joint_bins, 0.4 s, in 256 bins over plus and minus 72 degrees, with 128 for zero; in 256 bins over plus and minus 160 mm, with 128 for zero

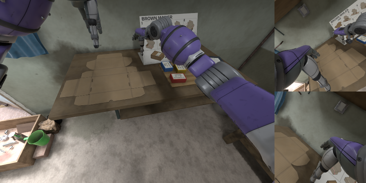R joints 99 23 -46 62 42 -48 13, 785 -139 976, 39 10 -91, 88 24 41, 96, tips 15 -12 123, 21 106 124, 4 106 125, -13 107 122. L joints 117 18 -49 97 50 -115 55, 560 43 1118, 0 0 -100, -100 0 0, 96, tips 15 12 123, 21 -106 124, 4 -106 125, -13 -107 122. Torso joints 367. Base. Camera 182 -15 1245, 66 -13 -74, -19 -98 0

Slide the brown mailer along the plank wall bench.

125 128 128 127 127 131 128 201 128 140 129 128 115 129 128 116 128 128 115 128 127 146 113 127 125 154 126 198 128 115 129 128 141 129 128 141 128 128 141 128 128 128 128 128
